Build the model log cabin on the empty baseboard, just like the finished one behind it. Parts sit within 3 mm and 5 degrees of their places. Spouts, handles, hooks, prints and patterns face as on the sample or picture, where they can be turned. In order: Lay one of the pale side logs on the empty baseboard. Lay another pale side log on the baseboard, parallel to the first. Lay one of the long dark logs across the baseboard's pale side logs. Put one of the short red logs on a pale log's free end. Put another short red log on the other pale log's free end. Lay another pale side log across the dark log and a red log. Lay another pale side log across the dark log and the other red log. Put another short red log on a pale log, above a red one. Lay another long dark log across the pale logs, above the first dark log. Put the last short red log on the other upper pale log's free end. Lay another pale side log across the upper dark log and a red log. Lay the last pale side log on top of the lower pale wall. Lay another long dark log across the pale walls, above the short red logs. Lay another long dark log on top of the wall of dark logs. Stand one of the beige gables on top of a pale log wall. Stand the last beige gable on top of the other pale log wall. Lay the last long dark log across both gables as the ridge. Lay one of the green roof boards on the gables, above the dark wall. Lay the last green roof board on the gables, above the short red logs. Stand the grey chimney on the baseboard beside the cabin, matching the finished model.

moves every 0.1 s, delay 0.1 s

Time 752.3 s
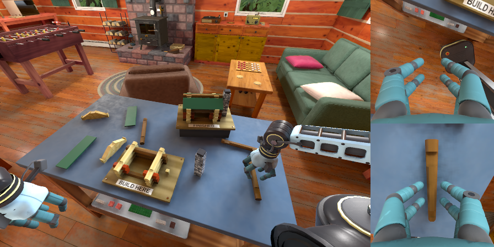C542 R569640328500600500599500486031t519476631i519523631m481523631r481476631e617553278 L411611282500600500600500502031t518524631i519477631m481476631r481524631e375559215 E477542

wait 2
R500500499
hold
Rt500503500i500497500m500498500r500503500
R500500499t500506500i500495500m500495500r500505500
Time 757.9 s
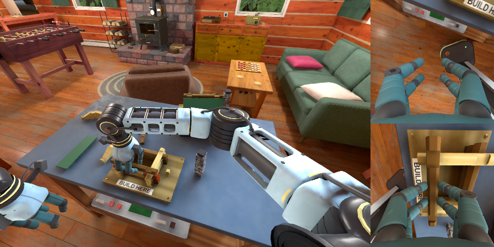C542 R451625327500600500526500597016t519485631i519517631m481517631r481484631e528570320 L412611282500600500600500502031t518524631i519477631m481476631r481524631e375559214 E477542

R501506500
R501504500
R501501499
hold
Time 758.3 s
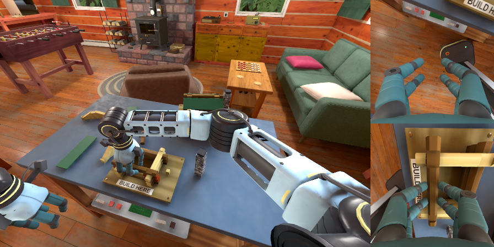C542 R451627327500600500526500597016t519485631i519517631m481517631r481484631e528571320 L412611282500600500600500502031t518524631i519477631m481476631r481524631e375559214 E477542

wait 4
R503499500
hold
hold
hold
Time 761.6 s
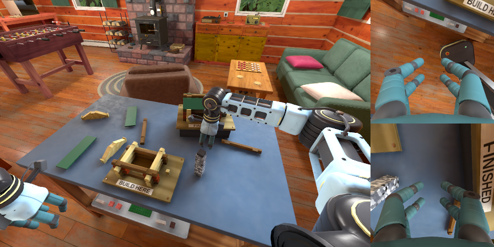C542 R529629360499600500533500595031t519476631i519524631m481524631r481477631e591567314 L411611282500600500600500502031t518524631i519477631m481476631r481524631e375559214 E477542

R563505503500502499500
R562504500
R562503499500502499500
R557500503
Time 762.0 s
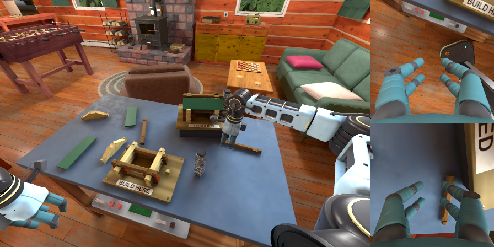C542 R552631361499600500535500594031t519476631i519524631m481524631r481477631e602565304 L411611282500600500600500502031t518524631i519477631m481476631r481524631e375559214 E477542

R550499507
R534499513
R519500515
R508500511
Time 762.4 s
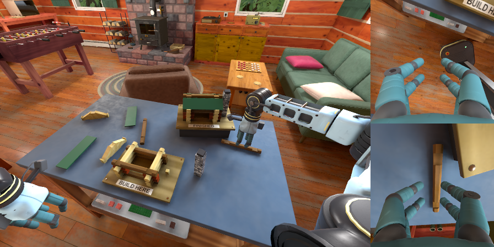C542 R566631366500600500535500594031t519476631i519524631m481524631r481477631e605563301 L411611282500600500600500502031t518524631i519477631m481476631r481524631e375559215 E477542

R502500505
hold
hold
hold
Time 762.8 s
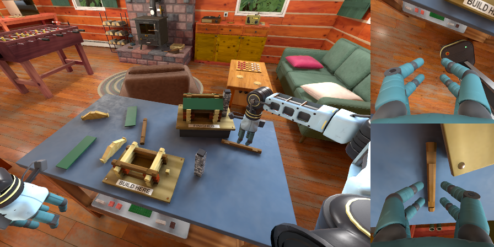C542 R567631367500600500535500594031t519476631i519524631m481524631r481477631e605564301 L411611282500600500600500502031t518524631i519477631m481476631r481524631e375559215 E477542

hold
hold
R499499499
R498499498
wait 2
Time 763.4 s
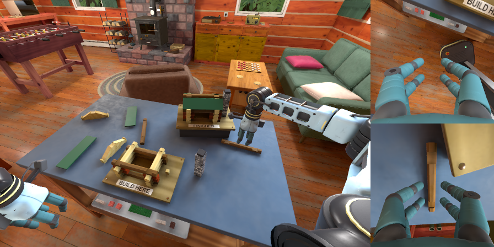C542 R566631367500600500535500594031t519476631i519524631m481524631r481477631e605564301 L411611282500600500600500502031t518524631i519477631m481476631r481524631e375559215 E477542

hold
R500509499
R501519499
R501524499500501500500
R500523500
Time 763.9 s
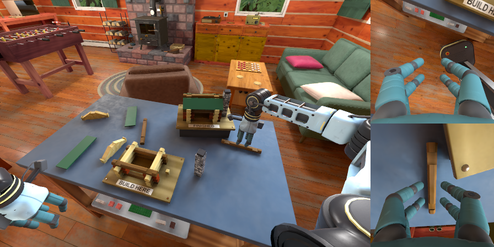C542 R566635367500600500535500594031t519476631i519524631m481524631r481477631e604565302 L411611282500600500600500502031t518524631i519477631m481476631r481524631e375559215 E477542

R499518499
R500513499
hold
R500502499
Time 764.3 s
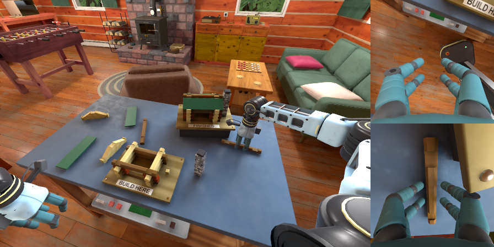C542 R566641367500600500536500593031t519476631i519524631m481524631r481477631e603566303 L411611282500600500600500502031t518524631i519477631m481476631r481524631e375559214 E477542

hold
hold
R500500499t500505500i500495500m500495500r500505500
hold
Rt500505500i500495500
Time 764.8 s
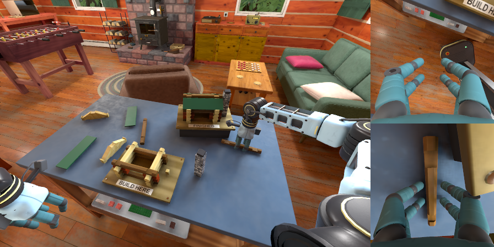C542 R566642367500600500536500593027t519479631i519522631m481522631r481478631e603567303 L411611282500600500600500502031t518524631i519477631m481476631r481524631e375559214 E477542

R500500499t500505500i500495500m500495500r500505500
Rt500505500i500495500m500495500r500505500
Rt500503500i500498500r500505500
R500499499t500502499i500495499m500496499r500504499
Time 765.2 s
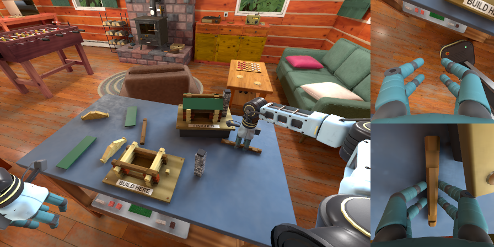C542 R566642367500600500536500593019t519483632i519518632m481518631r481483631e603567303 L411611282500600500600500502031t518524631i519477631m481476631r481524631e375559215 E477542

R500497499t500506497i500489496m500490496r500509496
R500490498t500510495i500483493m500484493r500515493
R500481498t500511496i500483493m500484493r500516493
R499470494r500515494
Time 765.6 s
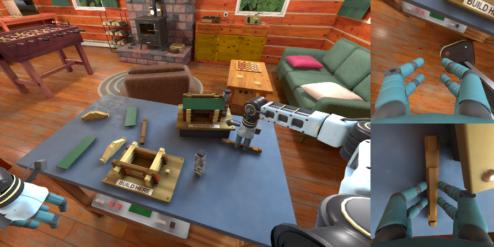C542 R566639367500600500536500593016t519484630i519517631m481516631r481484631e604566302 L411611282500600500600500502031t518524631i519477631m481476631r481524631e375559214 E477542

R496463491t500509497
R479464489500499500500
R460470488
R446478489e484499519
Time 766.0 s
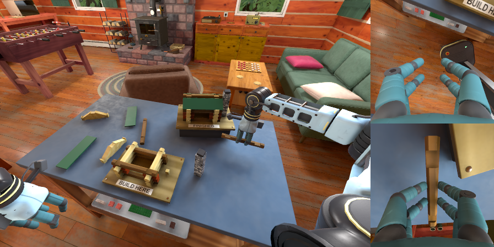C542 R560627364500600501535500594016t519484630i519517631m481516631r481484631e604564302 L411611282500600500600500502031t518524631i519477631m481476631r481524631e374559215 E477542

R440483489499499500500e478502523
R439486490500498500500e474504525
R439488489e470504526
R439489490500498501500
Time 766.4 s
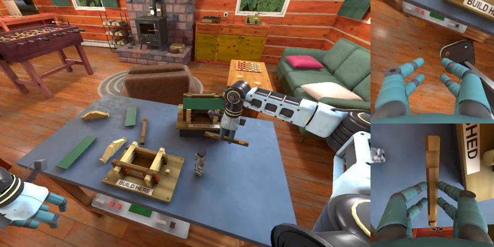C542 R538622360501600500534500594016t519484630i519517631m481516631r481484631e596564310 L411611282500600500600500502031t518524631i519477631m481476631r481524631e375559214 E477542

R439489490
R439489491500498501500
R439490491
R439490491
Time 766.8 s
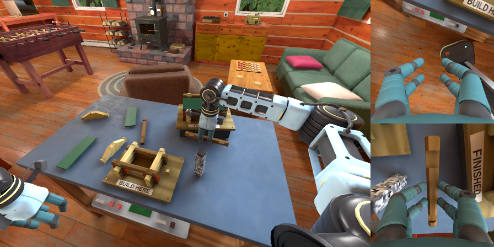C542 R516618357500600500532500595016t519484630i519517631m481516631r481484631e582566319 L411611282500600500600500502031t518524631i519477631m481476631r481524631e375559214 E477542

R439491490500499500500
R438491490500498500500
R438492490
R439492491501498501500
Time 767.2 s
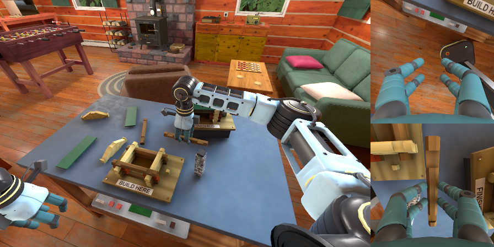C542 R494615354501600499530500595016t519484630i519517631m481516631r481484631e564566325 L411611282500600500600500502031t518524631i519477631m481476631r481524631e375559214 E477542

R439492491
R439493491
R440495491500498501500
R444499491
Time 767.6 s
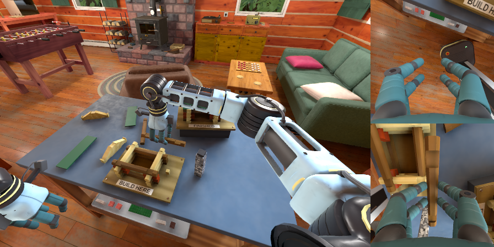C542 R471613351501600499529500596016t519484630i519517631m481516631r481484631e543564325 L412611282500600500600500502031t518524631i519477631m481476631r481524631e375559214 E477542

R451505492
R468512495501499501500
R484517498
R496514499
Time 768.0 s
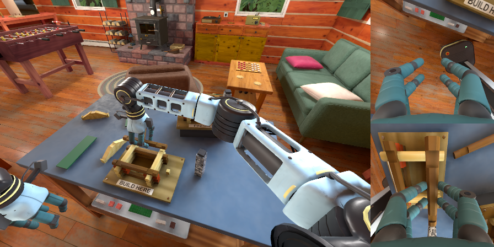C542 R458616349501600499527500596016t519484630i519517631m481516631r481484631e530565322 L412612282500600500600500502031t518524631i519477631m481476631r481524631e376559214 E477542

hold
R502502500
hold
hold
